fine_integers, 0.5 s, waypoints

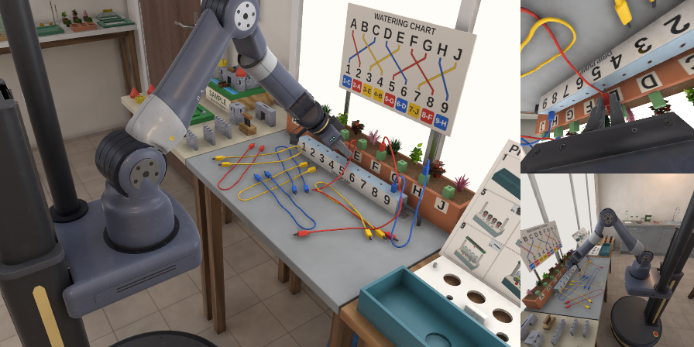R 678 9 911, 65 -23 -73, 34 94 0, 12. Base. Camera -159 -787 1532, 48 70 -53, 83 -55 1
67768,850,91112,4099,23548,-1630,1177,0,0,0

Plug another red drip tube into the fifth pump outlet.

67737,765,90269,4095,23549,-1644,0,2,7,4
